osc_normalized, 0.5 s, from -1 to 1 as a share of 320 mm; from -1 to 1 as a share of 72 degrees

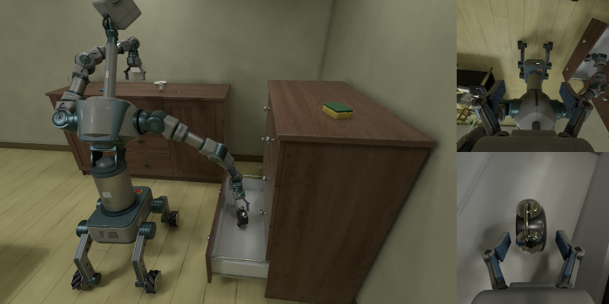R 163 -666 200, -57 -15 -81, -33 94 5, 83. L 566 30 942, -31 0 -95, 0 -100 0, 96. Base. Camera -881 -632 1240, 87 4 -50, 4 -100 -1

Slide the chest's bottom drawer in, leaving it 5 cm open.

[0.075, 0.019, 0.331, -0.006, 0.016, 0.057, 0.11, 0.000, 0.000, 0.000, 0.000, 0.000, 0.000, -1.00, 0.000, 0.000, 0.000]
